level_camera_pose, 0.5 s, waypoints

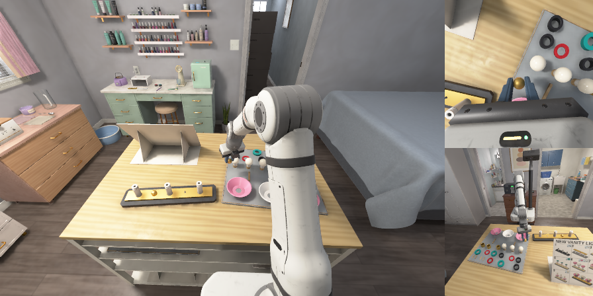R 36 579 620, -10 96 25, 93 -1 37, 24. Base. Camera 1514, 0 63 78, 100 0 0
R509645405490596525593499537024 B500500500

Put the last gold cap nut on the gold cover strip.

R468645381497596527599500513016
